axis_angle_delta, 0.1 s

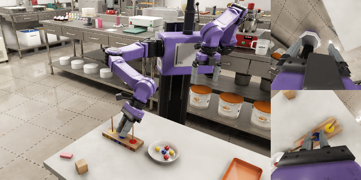R 612 -466 41, 23 -51 -83, -93 -35 -4, 25. L 482 -66 210, 0 0 -100, 0 -100 0, 94. Camera 1368 -521 595, -89 13 -43, 14 99 1

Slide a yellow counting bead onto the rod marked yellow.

right position: 0.1 0.1 1.6
left position: 0.0 0.0 0.0
